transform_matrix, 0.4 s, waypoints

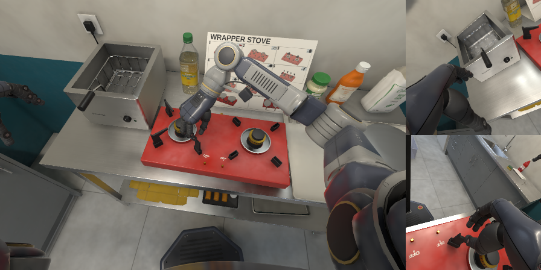R 421 -25 177, -12 2 -99, -45 89 7, 13, tips 15 33 124, 24 61 125, 6 61 125, -10 40 66, -21 39 59. L 422 384 311, 0 0 -100, -98 20 0, 96, tips 15 12 123, 21 -106 124, 4 -106 125, -13 -107 122, -28 -104 102. Base. Head -7 57. Camera 104 -4 666, 53 -7 -84, -12 -99 0
right matrix: -0.882 -0.454 -0.125 0.421 -0.460 0.888 0.017 -0.025 0.103 0.072 -0.992 0.177; gripper: 0.013; thumb: 0.015 0.033 0.124; index: 0.024 0.061 0.125; middle: 0.006 0.061 0.125; ring: -0.010 0.040 0.066; little: -0.021 0.039 0.059
left matrix: -0.198 -0.980 -0.003 0.422 -0.980 0.198 -0.003 0.384 0.003 0.003 -1.000 0.311; gripper: 0.096; thumb: 0.015 0.012 0.123; index: 0.021 -0.106 0.124; middle: 0.004 -0.106 0.125; ring: -0.013 -0.107 0.122; little: -0.028 -0.104 0.102
base: 0.000 0.000 0.000
head: -0.121 0.999

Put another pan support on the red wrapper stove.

right matrix: -0.882 -0.454 -0.124 0.420 -0.460 0.888 0.019 -0.029 0.102 0.073 -0.992 0.177; middle: 0.006 0.060 0.125; ring: -0.010 0.040 0.065; little: -0.021 0.039 0.058
left matrix: -0.198 -0.980 -0.003 0.421 -0.980 0.198 0.000 0.380 0.001 0.003 -1.000 0.312
base: -0.022 -0.070 -0.027
